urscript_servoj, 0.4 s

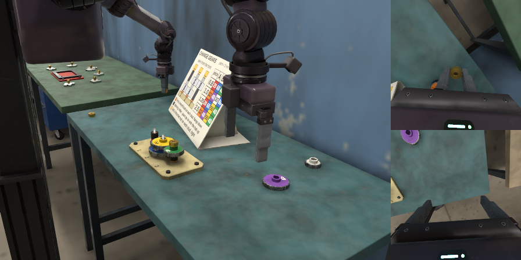R joints 9 112 -26 122 -65 10 117, 331 -437 1090, 0 0 -100, 0 -100 0, 110. L joints 75 49 -121 31 -55 29 -130, 494 600 910, 0 1 -100, 56 83 1, 26. Torso joints 881. Base. Camera 15 -965 1362, 35 86 -38, 93 -38 0
servoj([0.1649, 1.9516, -0.4544, 2.1215, -1.1410, 0.1812, 2.0432]) # right
rq_move(0) # right
servoj([1.3037, 0.8570, -2.1148, 0.5367, -0.9683, 0.5028, -2.2677]) # left
rq_move(194) # left
set_torso([0.881])
set_base([0.000, 0.000, 0.0000])

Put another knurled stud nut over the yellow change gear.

servoj([0.1625, 1.9499, -0.4509, 2.1195, -1.1428, 0.1811, 2.0427]) # right
servoj([1.5095, 1.1606, -1.9245, 1.1267, -1.1847, 0.1489, -1.8603]) # left
rq_move(255) # left
set_base([0.000, 0.000, 0.0002])
